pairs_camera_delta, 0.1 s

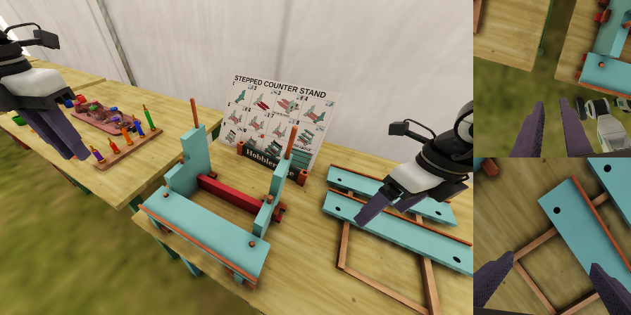R 351 135 414, 0 72 69, 96 -20 20, 114. L -352 -10 373, -1 73 69, 100 7 -6, 23. Base. Head 3 43. Camera 532, 0 -73 -69

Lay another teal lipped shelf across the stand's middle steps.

R: position x=+9 y=+1 z=+5 rotation rx=+0.0 ry=+6.9 rz=+6.5 grip=+1 | base forward=+0 left=+0 turn_left=+0.0 | head pan=+0.1 tilt=+0.0
